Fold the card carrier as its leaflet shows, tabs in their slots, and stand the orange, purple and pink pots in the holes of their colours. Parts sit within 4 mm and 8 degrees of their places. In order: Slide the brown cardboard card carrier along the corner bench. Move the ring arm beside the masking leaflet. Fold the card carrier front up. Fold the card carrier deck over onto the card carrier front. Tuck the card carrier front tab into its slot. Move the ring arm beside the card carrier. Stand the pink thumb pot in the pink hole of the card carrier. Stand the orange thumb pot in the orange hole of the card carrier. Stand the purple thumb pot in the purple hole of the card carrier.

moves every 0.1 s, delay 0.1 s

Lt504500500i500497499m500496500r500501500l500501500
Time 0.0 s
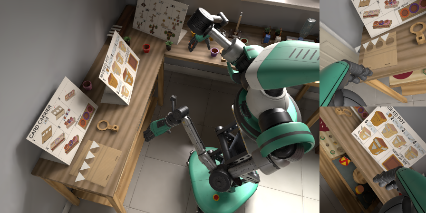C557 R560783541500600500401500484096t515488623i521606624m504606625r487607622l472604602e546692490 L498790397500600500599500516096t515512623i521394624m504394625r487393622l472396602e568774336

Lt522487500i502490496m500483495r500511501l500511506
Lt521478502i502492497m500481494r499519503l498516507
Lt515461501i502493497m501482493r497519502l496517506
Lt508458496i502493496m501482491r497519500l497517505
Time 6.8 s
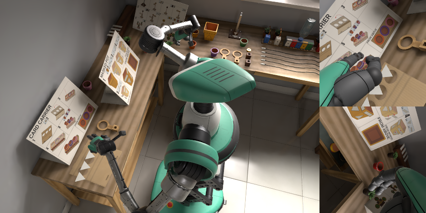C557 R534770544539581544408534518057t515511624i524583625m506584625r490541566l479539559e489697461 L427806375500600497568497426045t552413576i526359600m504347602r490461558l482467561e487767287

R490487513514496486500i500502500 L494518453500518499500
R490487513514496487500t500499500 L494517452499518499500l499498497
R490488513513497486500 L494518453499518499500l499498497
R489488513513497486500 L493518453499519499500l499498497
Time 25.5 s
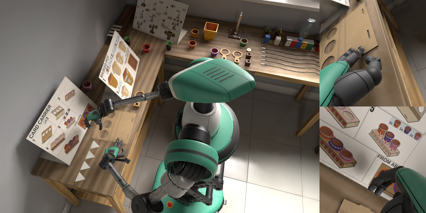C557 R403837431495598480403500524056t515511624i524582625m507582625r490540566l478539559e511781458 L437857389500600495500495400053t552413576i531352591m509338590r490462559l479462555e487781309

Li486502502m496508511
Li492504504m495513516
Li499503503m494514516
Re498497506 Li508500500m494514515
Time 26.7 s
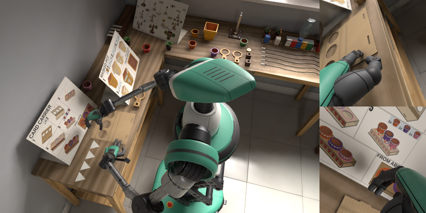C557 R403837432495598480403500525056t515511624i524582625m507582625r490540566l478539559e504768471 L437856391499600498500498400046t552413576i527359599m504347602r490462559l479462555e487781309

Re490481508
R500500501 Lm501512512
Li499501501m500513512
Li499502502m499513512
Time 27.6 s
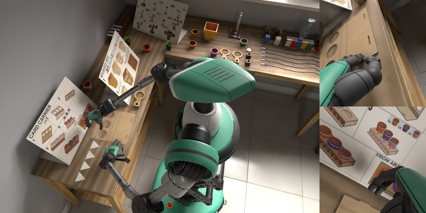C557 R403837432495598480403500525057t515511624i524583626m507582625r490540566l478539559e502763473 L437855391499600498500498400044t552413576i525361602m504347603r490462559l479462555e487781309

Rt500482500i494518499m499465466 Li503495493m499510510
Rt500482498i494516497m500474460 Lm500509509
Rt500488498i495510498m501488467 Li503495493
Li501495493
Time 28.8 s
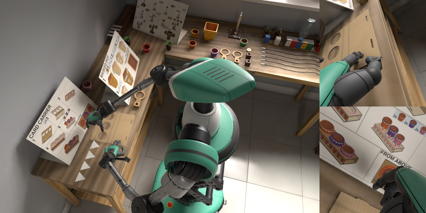C557 R402843432496598479402500522048t515504624i515590626m506544575r490540566l478539559e500765469 L437853390500600496503496400041t552413576i526359600m505354610r490462559l479462555e487780307

R500502500t501510484i501489482 L502499503499491500500m499491490
Rt501506493i501492490 L502500503499493500500m498487484
Rt500506497i500497499m501500498r500500499l501500499 L502504501499495500500m499492490
Rt500502497i500499496m501500500r500500501l501500500 L501512499m500501500
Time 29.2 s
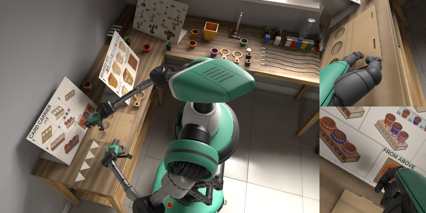C557 R402844431495598479402500522032t516515610i516579612m506544575r490540566l478539559e500765469 L438853391501600495514495401047t552413576i526359600m504342597r490462559l479462555e489781306

Rt500502499i500498498m500500499r499500500 L500518497m501505506
Rt500505499i501494497m500500497r500500498l500500498 L499519496
Rt500499499i500500498m500499500r500500501l500500501 L500520494i499503504m500507509
Rt500501499i500499499m500499500r500501500l500500501 L501517495i497506507
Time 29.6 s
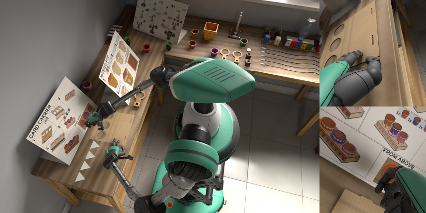C557 R402843431495598479402500522025t516519609i516575610m506544572r490540565l479539558e500765469 L438858390500600499515499401050t552413576i528355595m505341594r490462559l479462555e490782307

Rt500498498i500502498m500500502r500500501 Li496507509m499510513
Rt500498499i500502499 Li495510512m498513515
Li495513514m498514516
Li495513513m498514516
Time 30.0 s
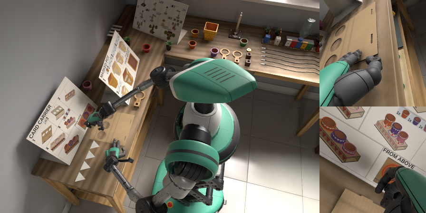C557 R402843431495598479402500522028t516517607i516577608m506544574r490540566l479539559e500765469 L438858390499600502515502401050t552413576i527355596m504342596r490462559l479462555e491783307

Li495512512m499514515
R497501501 Lm500514515
R497502501 L500514495i496513512m501515515
Li497513512
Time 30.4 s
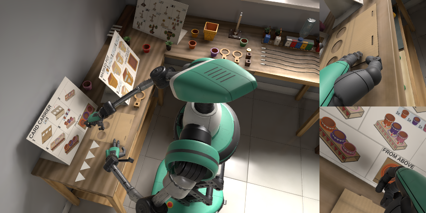C557 R402843432495598479402500522029t516516607i516578608m506544574r490540566l479539559e500765469 L438858391498600503515503401048t552413576i526357598m503343598r490462559l479462555e491783307

Lm502515515
R498501500 Li497514512
Li497514512m502514514
R496505498
R495512495
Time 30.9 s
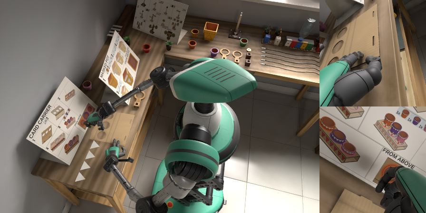C557 R402844431495598479402500522029t516516607i516578608m506544574r490540566l479539559e500765468 L438858391498600503515504401046t552413576i527359599m505345600r490462559l479462555e491783307

R493518493 Li496513511m500513513
R492520493 Li495512511
R493518495 Li494511510m499512513
R496515498 Li494510509
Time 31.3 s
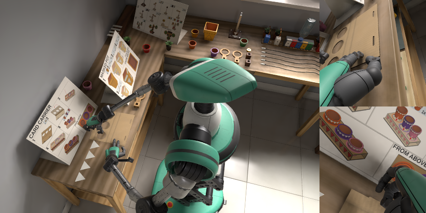C557 R399852428495598479402500522029t516516607i516578608m506544574r490540566l479539559e497767459 L438858391498600503515503401047t552413576i527358599m505344599r490462559l479462555e491783307

R498513500 Li494510510m499512513
R499512500 Li494510509m499515515
R498509500 Li494510510
Li495512511m500515515
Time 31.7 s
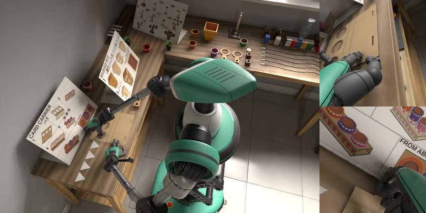C557 R399855428495598479402500522029t516516607i516578608m506544574r490540566l479539559e496768454 L438858391498600503515503401047t552413576i525358598m503344599r490462559l479462555e491783307

Li497512511m502515515
Li498514512m503515515
Rt501501500i500499500 Li499514513m504515515
R499506501t501505500i500495500 Li499514512m505515514
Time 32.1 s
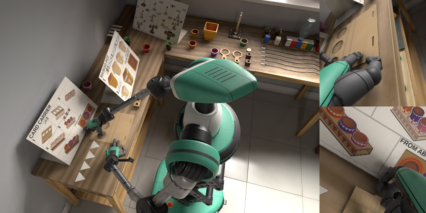C557 R399855428495598479402500522029t516516607i516578608m506544574r490540566l479539559e496768454 L438858391498600503515503401047t552413576i526359599m504345600r490462559l479462555e491783307

R499504501 Lm504515514
Rt501505500i501495500 Lm503515514
Ri500495500 Li496514512m502514514
R499503501t500503500i501495500 Li495513511m500513513
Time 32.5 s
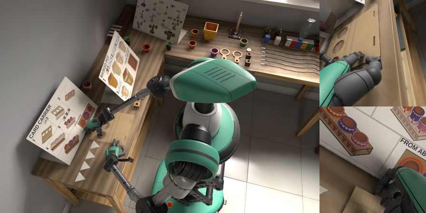C557 R399855428495598479402500522022t517520606i517571608m506544574r490540566l479539559e497768455 L437857391498600503516504401046t552413576i528359600m506346600r490462559l479462555e491783307

Rt500501500i500501500 Li493512511m498513513
Rt500502499i501496498m500500499 Li492512510m497513513
Rm500500498r500500498l500500499 Li492512510m497513513
Rt500503499i501494498l500500498 Li492513511
Rt499504499m500500498r500500497l500500498 Li494511510m499514514
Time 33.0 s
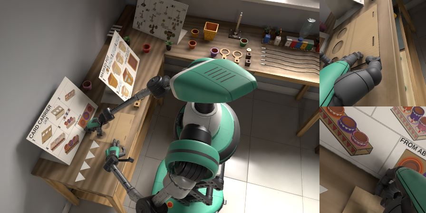C557 R399855428495598479402500522022t517521606i517572608m506544572r490540564l478539558e497768455 L438858391498600503515504401046t552413576i525359599m503345600r490462559l479462555e491783307

Ri501493498m500500498r500501498l500500498 Li495510509m501514514
R498504501t499505499i501492498m500500497r500501498 Li497510509m502515514
Li498510510m504515515
Rt499507498i501491497m500500498r500500498l501501498 Li500509509m505515514
R499504501 Li500510510
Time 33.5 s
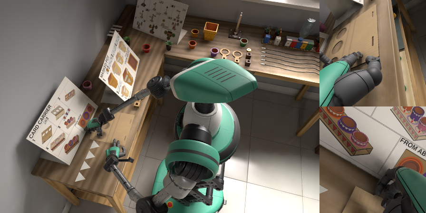C557 R399855428495598479402500522022t517521607i517571608m506544569r490541562l478539556e496768454 L438858391498600503515503401047t552413576i526358599m504345599r490462559l479462555e491783307

R499503501t500508498i502490497m500500499 Li499512511m504515514
Li498514512m503513513
Rt500509498i502489496m500500499r500501499l500500499 Li496513512m501512513
Rt500510497i502488495m500500499 Li494514512m499510511
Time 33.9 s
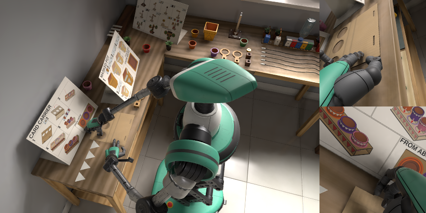C557 R399855428495598479402500522022t518521607i517571608m506544568r490541560l479540554e497768455 L438858391498600503516503401047t552413576i528358599m506345599r490462559l479462555e491783307

Li493514512m497510511
Rt500512497i502487495m500500499r499500499 Li492514512m497511512
Li492514512m497512513
Rt500513496i502486494m500501498r500500498l500501499 Lm498513513
L500508495i494514512m499515515
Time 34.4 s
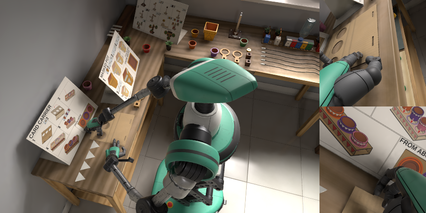C557 R399855428495598479402500522022t518521607i518571608m506544566r490542558l478541553e497768455 L438858391498600503515503401047t552413576i524359599m502345600r490462559l479462555e491783307

Rt500514495i502485493r500501499 L501498497i496514512m501515515
L500491498i499514511m504515514
Rt500515495i502484493m500500499r500501499l500500499 L500487499i502509508m507512511
R502503502 L501490499i507499500m509505504
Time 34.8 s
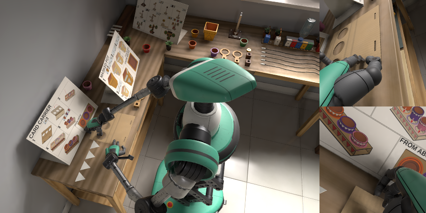C557 R399855428495598479402500522022t518521607i517571608m506545565r490543558l478541552e497768455 L438852391500600497516497401034t552413576i524371610m506357612r490462559l479462555e490781306

R505503505t500517494i503483492m500500499 Li507492494m507495495
R508504508 L500503500i502490491m502486485
R509504509 L502508502m496487487
R507504507 L502513500i498497496m494495495
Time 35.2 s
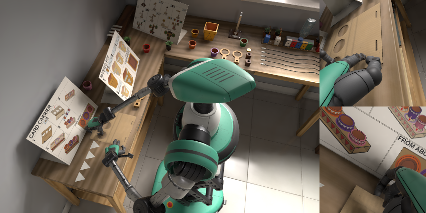C557 R401855430495598479402500522022t519521607i517571608m506545564r490543557l478541552e499769459 L439854391501600495516495401046t552413576i528360602m509345600r490462559l479462555e489781306

Ri503482492m500500499r500501499l500501499 L500517497m495501502
L499518496i498500500m497503504
R502504502501499499500 L500519495i497503503m496505505
L500517496i495506507m494505506
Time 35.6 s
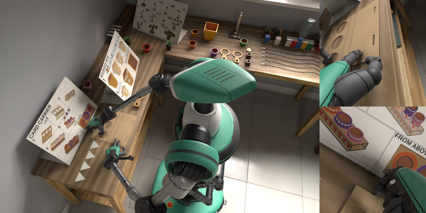C557 R402855431495598480402500521022t519521607i517571608m506545563r490544556l478542551e499769460 L439858391499600499515499401051t552413576i528355595m506341594r490462559l479462555e491782307

Li494506508m492508510
L500512497i494506507m491514516
Rt497517494 Li494509510m491514516
Li495513513
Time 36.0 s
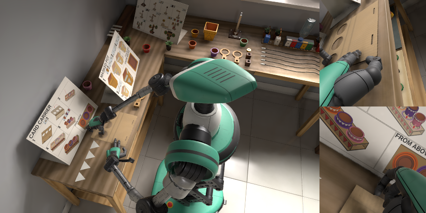C557 R402855431495598480402500521021t519521607i517571608m506545563r490544556l478542551e499769460 L439858391499600502514502401050t552413576i525355595m503341595r490462559l479462555e491783307

L499504498i497513513m494514515
R501504502 L499494500i500514513m496514515
L499487501i502514513m500515515
R502504502500500500500 L499483500i504512510m504514513
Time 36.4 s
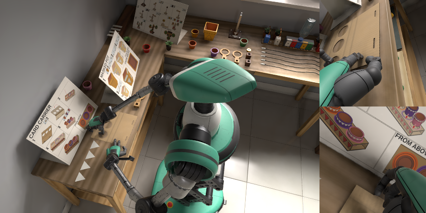C557 R401855431495598479402500521022t519521607i517571608m506545563r490544556l478542551e499769460 L439855392499600499514499401040t552413576i525365606m500351606r490462559l479462555e490782306

L500487499i505504504m508508508
L500494500i502493494m510497497
Li499490491m502490490
Li498492492m497490490
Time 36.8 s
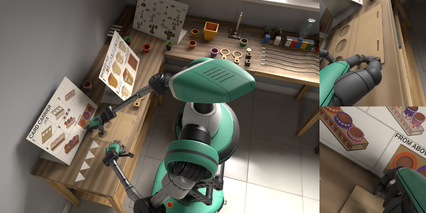C557 R402855431495598479402500521022t519521607i517571608m506545563r490544556l478542551e499769460 L439851391500600495515495401041t552413576i528362603m508351606r490462559l479462555e489781306

Li498496496
L497500498500501500500
L494500495500503500500m499499499
L492501493500504500500
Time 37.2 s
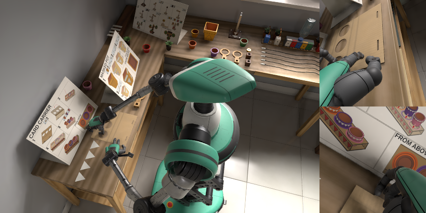C557 R402855431495598479402500521022t519521607i517571608m506545563r490544556l478542551e499769460 L438851390500600495513495401045t552413576i526360600m505347602r490462559l479462555e489781306

L492501493500504500500
L494504495500503500500
L496508497
L498513498500501500500
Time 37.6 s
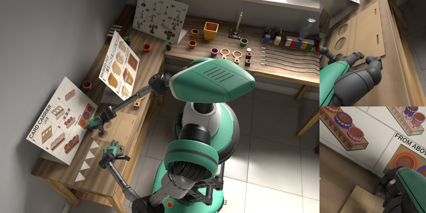C557 R402855431495598479402500521022t519521607i517571608m506545563r490544556l478542551e499769460 L436853388500600495509495401045t552413576i526360600m505347602r490462559l479462555e488780306

Rt496517493 L499517497
L499519496
L500521495m499503503
L500519496i498504505m497507509
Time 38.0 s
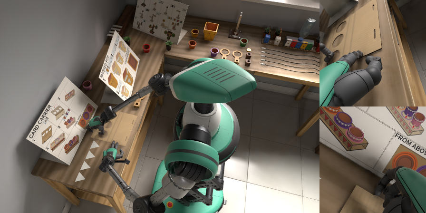C557 R402855431495598479402499522021t519521607i517571608m506545563r490544556l478542551e499769460 L435858387499600499509499400050t552413576i527355595m506342595r490462559l479462555e489781307

Li497507508m495510512
L501512499m493511513
Li496511512m492514516
Li496512512m492514515
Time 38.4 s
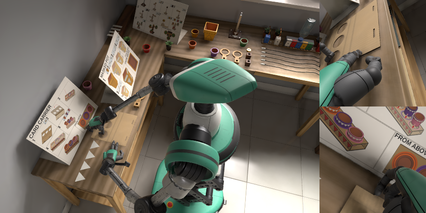C557 R402855431495598479402499522021t519521607i517571608m506545563r490544556l478542551e499769460 L435858387498600503508503400050t552413576i526355595m504342596r490462559l479462555e490782307

Li497514513m492515515
R501503501501499500500 Li498514513m493515515
R501502501501499501500 Li499513512m494515515
Li500511511m496513514
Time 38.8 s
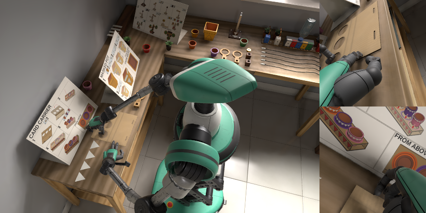C557 R402855431494598480402498522021t519522607i517571608m506545563r490544556l478542551e499769460 L435858388498600504507504400047t552413576i525358598m503345599r490462559l479462555e490782307

R501501501500499501500 Li501510510m496513513
R501500501501499502500 Li501510510m497514514
R500500501 Li501511511m497515515
R500500501501500501500t495516494i504481491 Li500512512
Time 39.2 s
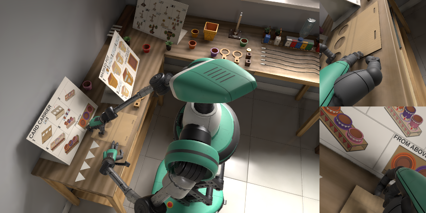C557 R402854431492598481402496522021t519522607i517571609m506545563r490544556l478542551e500770461 L435858388498600504508504400047t552413576i527358599m505345600r490462559l479462555e490782307

R500499500500499502500 Li499513512
R500499500500499502500 Li499508508
R500500501501499502500 Li498504504m494515514
R500499501 Li498503502
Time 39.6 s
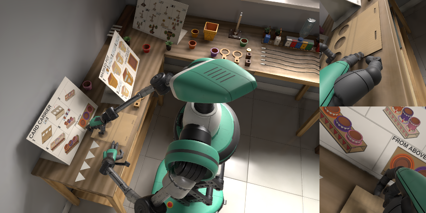C557 R402854431489598481403493522021t519522607i517571609m506545563r490544556l478542551e501770462 L435858388498600504508504400047t552413576i527358599m505345600r490462559l479462555e490782307

R500499500500499501500 Li497502501m493515514
R500500500500499502500 Li497504504
R500500500501499502500 Li498508508m493515515
R500499500501499502500 Li498510510m494515515
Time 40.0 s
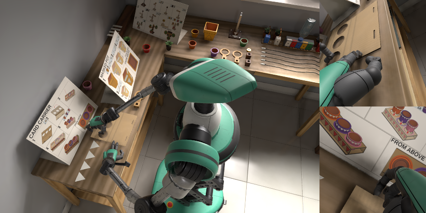C557 R402853431486597482403491522021t518522607i517571609m506545563r490544556l478542551e502771463 L435858388498600503508503400048t552413576i526357597m504344598r490462559l479462555e490782307

R500499500 Li499509510
R500499500501499502500 Li500508508m495515515
R500498500501499503500 Li501508509m496515515
R500497500501499504500 Li501510510m497515515
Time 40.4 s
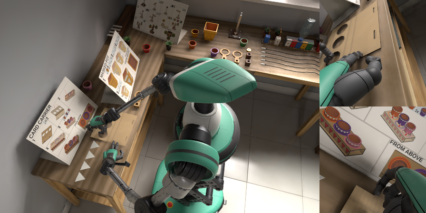C557 R402852431483597483403487522021t518522607i517571609m506545563r490544556l478542551e504772464 L435858388498600503507504400048t552413576i526357597m504344599r490462559l479462555e490782307

R500497500501499503500 Li501511511
R500497500501499503500 Li501513513m497515515
R500497500501498503500 Li500514512
R501497499501498504500 Li499511511m495515514
